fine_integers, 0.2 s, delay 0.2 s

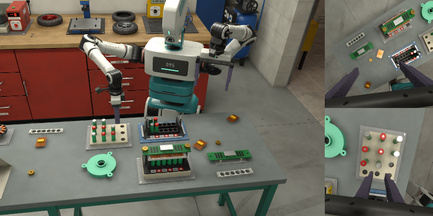R 460 -208 116, 0 1 -100, -93 -37 0, 36. L 437 250 395, 0 0 -100, 0 -100 0, 128. Base. Camera 1633 279 1094, -80 -17 -58, -23 97 4
46044,-20825,11568,-26017,17548,101,3593,43664,25034,39481,31400,15,13,12800,0,0,0

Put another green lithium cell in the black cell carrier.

47444,-23121,7064,-26034,17561,86,3593,43668,25052,39462,31405,20,8,12800,4,3,-1
